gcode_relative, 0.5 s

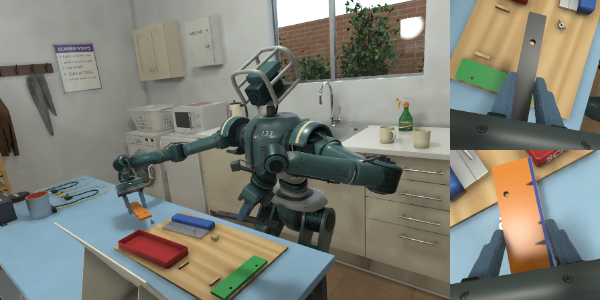R 549 -311 77, 3 51 -86, 100 -8 -1, 52. L 436 262 188, 17 -51 -84, -95 -33 0, 23. Base. Camera 951 917 599, -57 -78 -25, -79 61 -11

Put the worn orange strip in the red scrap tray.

T1 G91 G1 X0.0 Y0.0 Z0.0 A0.0 B0.0 C0.0 S38.8
T2 G91 G1 X0.0 Y0.0 Z0.0 A0.0 B0.0 C0.0 S9.7
M100 (base) -5.9 36.5 12.5
